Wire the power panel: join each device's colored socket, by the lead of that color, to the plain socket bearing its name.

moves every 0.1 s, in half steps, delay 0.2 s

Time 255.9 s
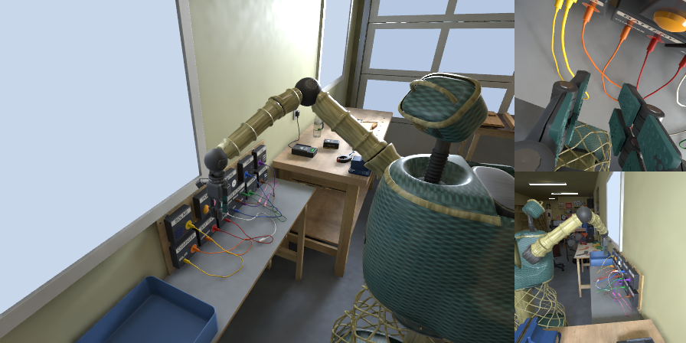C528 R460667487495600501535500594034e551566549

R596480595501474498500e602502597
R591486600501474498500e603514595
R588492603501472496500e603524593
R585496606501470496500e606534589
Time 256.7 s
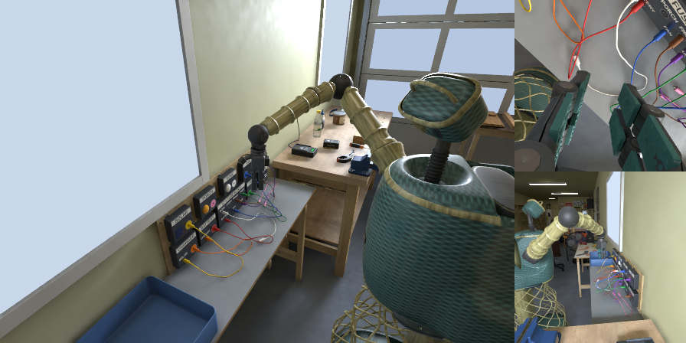C528 R499661529496600500495500600034e596570589

R572512615501468498500e612572562
R569516617501468498500e607576554
R567518618502468499500e604580545
R563524617503468497500e597586539
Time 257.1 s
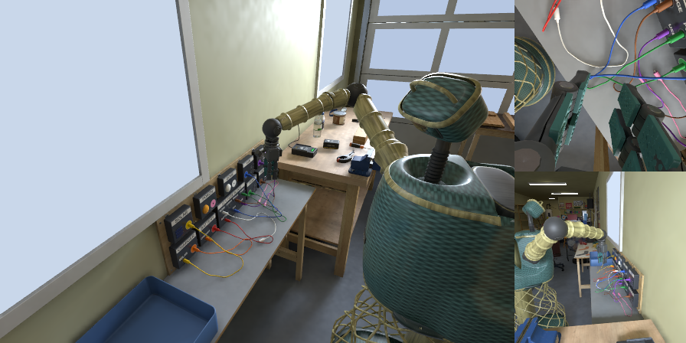C528 R514663553496600498472500596034e620584604

R561528618503466497500
R556534619502468499500
R552538620502470499500
R546546619502470499500
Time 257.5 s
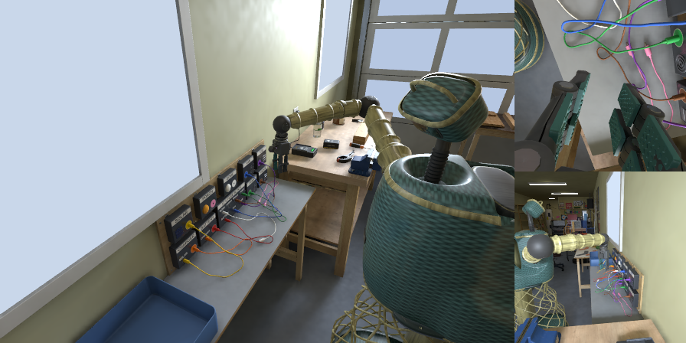C528 R528668578498600499450500586034e642602613

R538554618502470499500
R530564618502470499500
R522568614502472499500
R511576611502474499500
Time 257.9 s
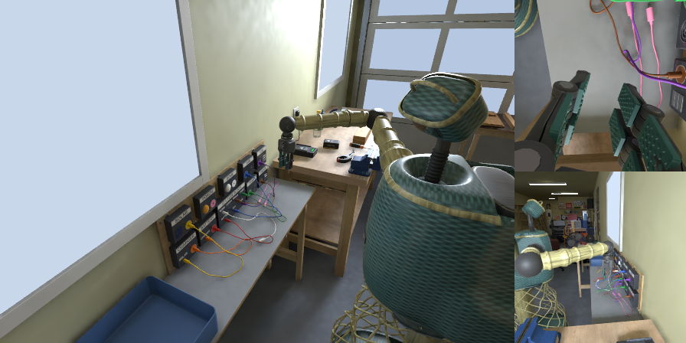C528 R537679603498600498432500573034e656620615

R498584603502476499500e489512503
R473592584502478499500e455484504
R449596563502478501500
R436586543504482501500
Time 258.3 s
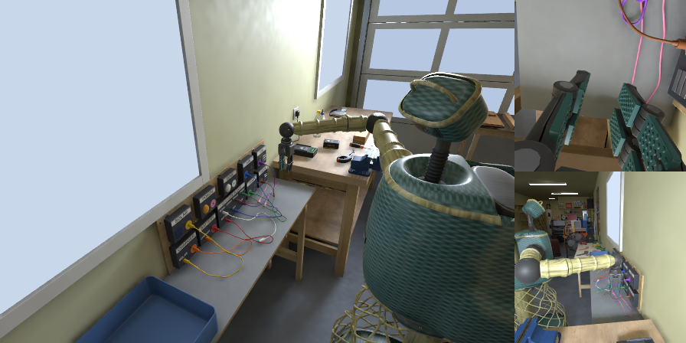C528 R538696626500600498419501559034e658626616

R439574527504486501500
R461552512504492501500
R483536502
R497516497
